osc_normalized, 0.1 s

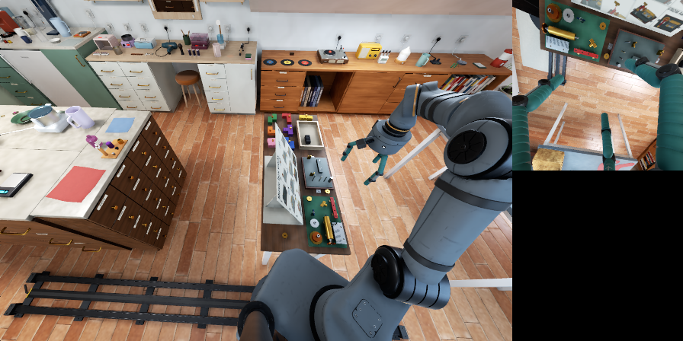R 555 94 275, 0 0 -100, 0 100 0, 128. Base. Camera -1 210 825, 47 32 -82, 57 -82 0

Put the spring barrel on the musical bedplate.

[0.000, 0.000, 0.000, 0.000, 0.000, 0.000, -1.00, 0.059, -0.107, 0.094]
